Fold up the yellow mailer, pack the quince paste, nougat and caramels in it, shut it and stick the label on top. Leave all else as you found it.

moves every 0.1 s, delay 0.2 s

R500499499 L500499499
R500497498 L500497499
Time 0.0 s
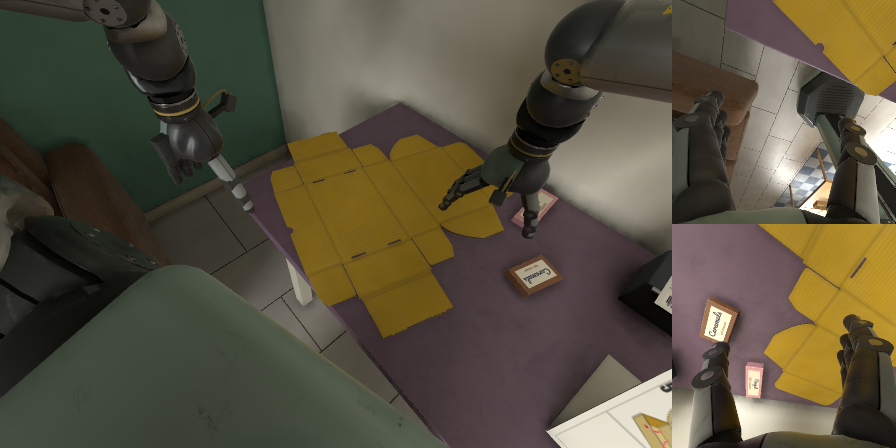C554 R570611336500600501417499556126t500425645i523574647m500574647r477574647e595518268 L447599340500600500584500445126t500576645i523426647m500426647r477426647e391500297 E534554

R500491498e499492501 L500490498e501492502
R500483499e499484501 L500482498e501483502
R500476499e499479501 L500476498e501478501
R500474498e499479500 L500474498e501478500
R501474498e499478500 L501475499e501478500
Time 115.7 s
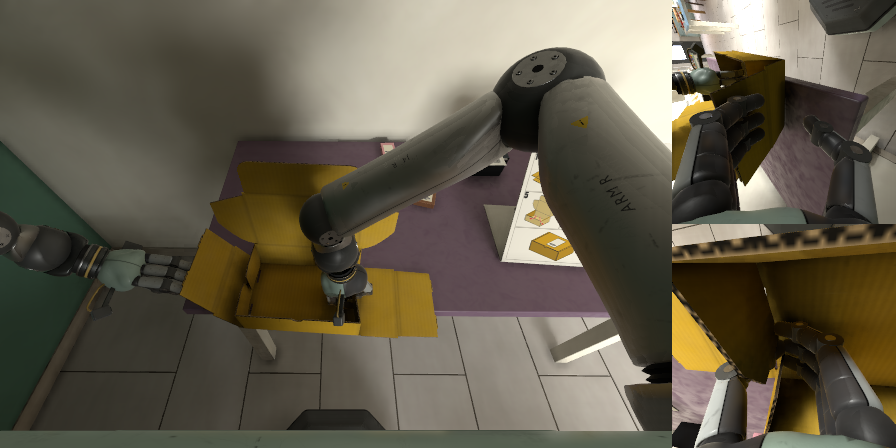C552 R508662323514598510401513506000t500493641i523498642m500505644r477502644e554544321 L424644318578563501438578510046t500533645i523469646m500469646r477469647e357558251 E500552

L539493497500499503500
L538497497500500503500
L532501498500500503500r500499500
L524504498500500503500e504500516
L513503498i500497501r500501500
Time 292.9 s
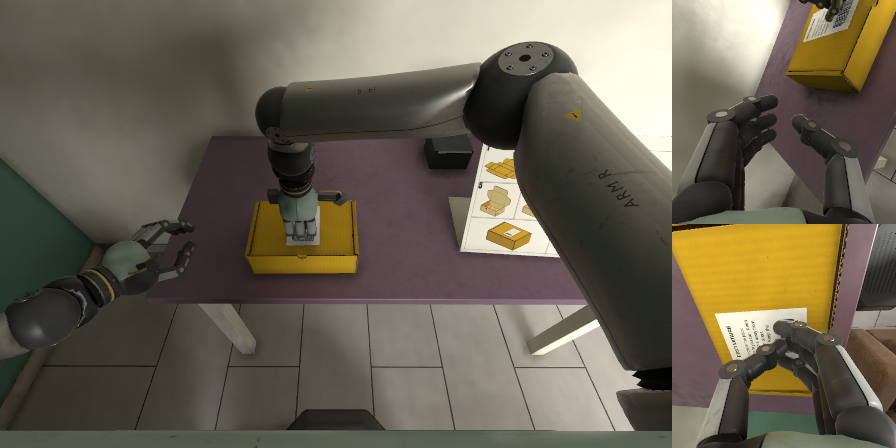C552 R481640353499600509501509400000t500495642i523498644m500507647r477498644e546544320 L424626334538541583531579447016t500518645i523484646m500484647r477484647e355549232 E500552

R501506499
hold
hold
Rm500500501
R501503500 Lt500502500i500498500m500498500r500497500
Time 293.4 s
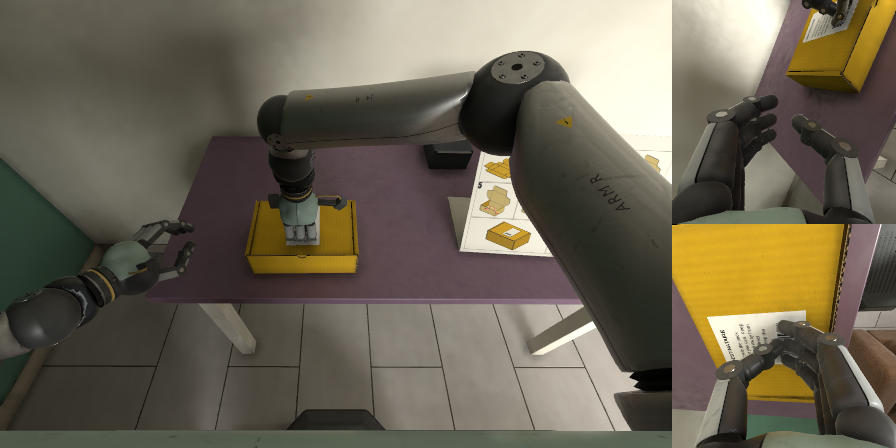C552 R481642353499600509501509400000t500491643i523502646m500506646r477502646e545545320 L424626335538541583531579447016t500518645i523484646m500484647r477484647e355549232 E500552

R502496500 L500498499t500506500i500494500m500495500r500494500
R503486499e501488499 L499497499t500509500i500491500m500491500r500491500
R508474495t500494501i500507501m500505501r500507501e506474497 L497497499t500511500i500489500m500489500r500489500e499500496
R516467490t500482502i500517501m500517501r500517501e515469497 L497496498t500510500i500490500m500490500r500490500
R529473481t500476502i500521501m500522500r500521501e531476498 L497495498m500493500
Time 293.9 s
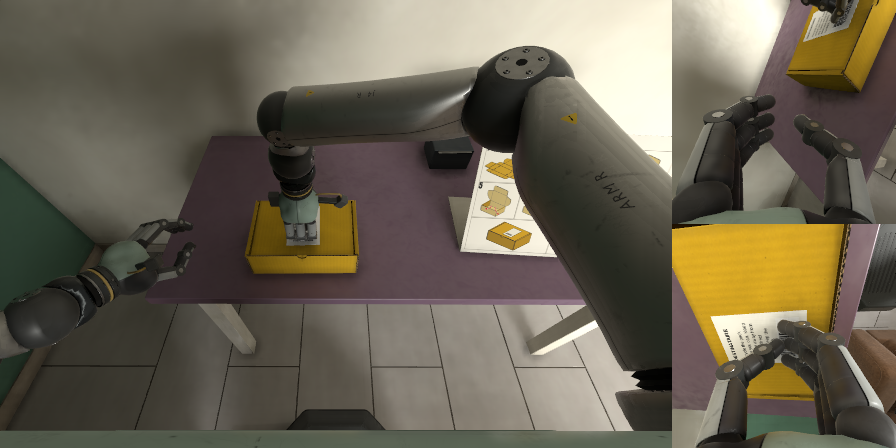C553 R482638352499600509501509400000t500491643i523502646m500507647r477502646e548539319 L423626334538541583531579447027t500523645i523478646m500478647r477478647e355549230 E500552

R539482476t500479501i500523500m500517499r500523500e541483498 L497496498
R544487475t500487500i500516500m500513499e542479494 L497497499
R544487474e541479491 L496497500
R543487473t500498500m500504500e542485490 L496497499t500501500
R543487473e542489488 L496496499
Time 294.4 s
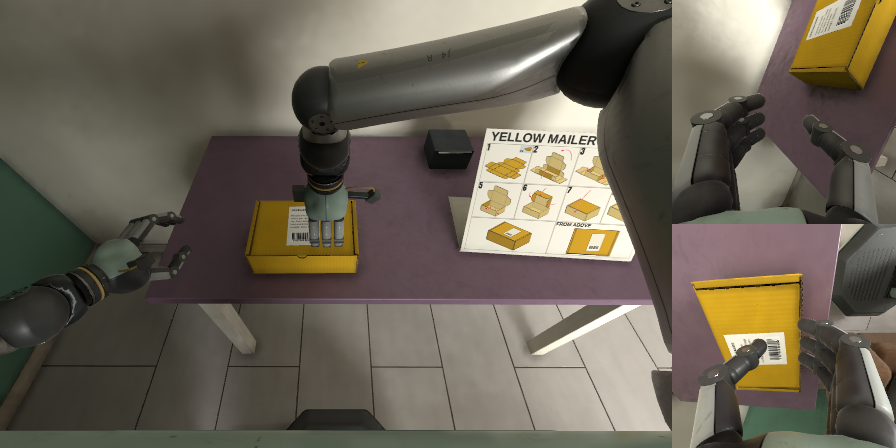C552 R500626342499600510501510400043t500468645i523528647m500529647r477528647e569526316 L421624334538541583530579447044t500531645i523470646m500470647r477470647e355547228 E500552

R545487473 L496496499
R543488474t500501500m500499500 L497496499
R536489479 L498497499
R526492485 L498498499
R513496492
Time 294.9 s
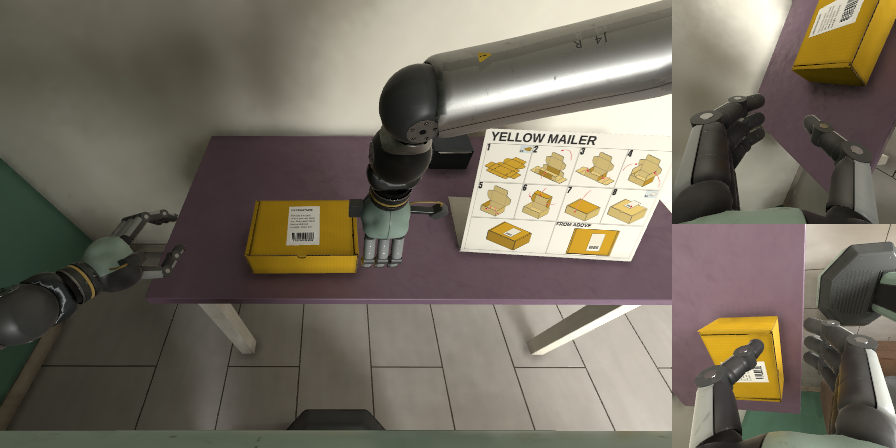C552 R523620328498600510501510400046t500467645i523530647m500531647r477530646e593521308 L418622334538541583531579447045t500532645i523470646m500470647r477470647e355545227 E500552

R504499497
hold
hold
hold
hold
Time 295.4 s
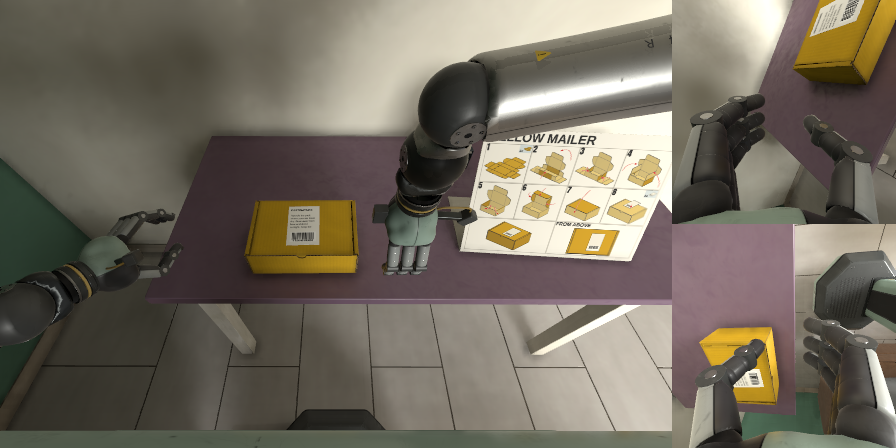C552 R528618325499600509502509400045t500468645i523530647m500530647r477530646e596521306 L417622334538541583531579447045t500532645i523470646m500470647r477470647e355544227 E500552

L501498498
R501499499 L501498498
hold
hold
hold
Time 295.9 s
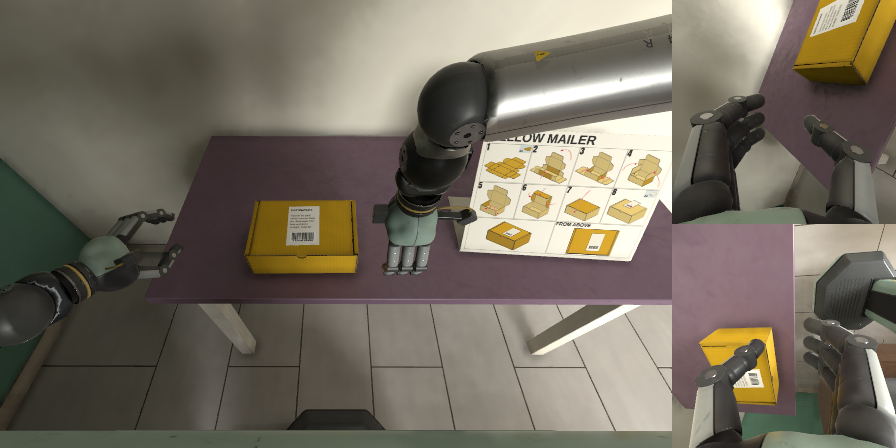C552 R528618325499600509502509400045t500468645i523530647m500530647r477530646e596521306 L417622334538541583531579447045t500532645i523470646m500470647r477470647e355544226 E500552

hold
hold
hold
hold
hold
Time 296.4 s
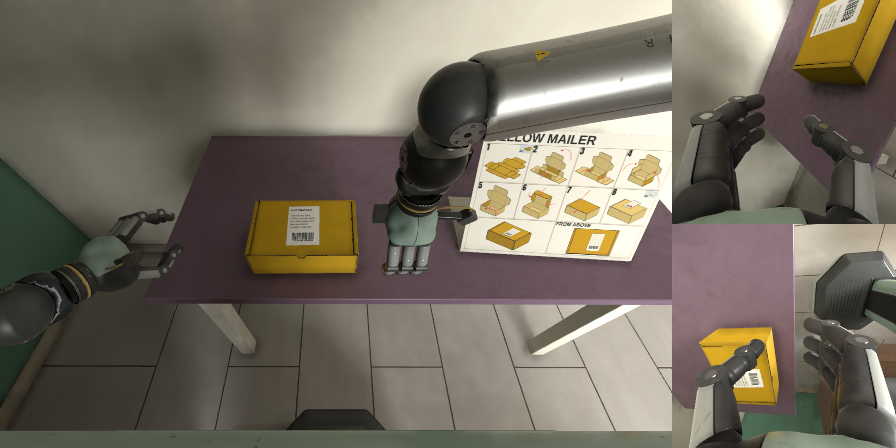C552 R528618325499600509502509400045t500468645i523530647m500530647r477530646e596521306 L417622334538541583531579447045t500532645i523470646m500470647r477470647e355544226 E500552

hold
hold
hold
hold
hold
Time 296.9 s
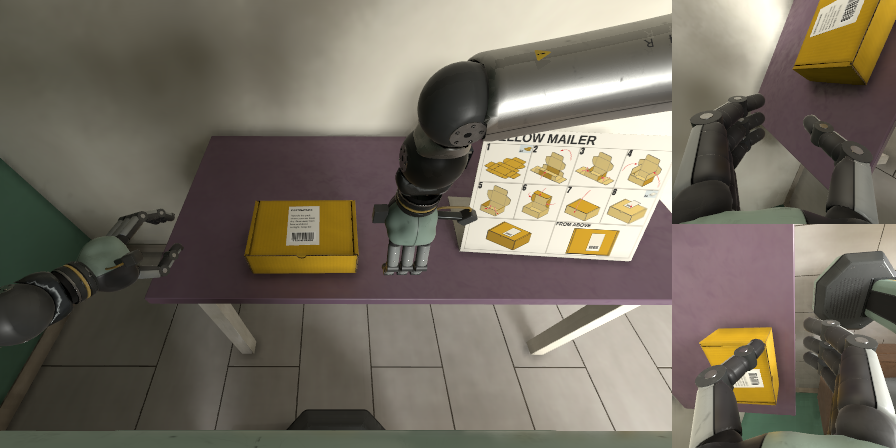C552 R528618325499600509502509400045t500468645i523530647m500530647r477530646e596521306 L417622334538541583531579447045t500532645i523470646m500470647r477470647e355544226 E500552

done
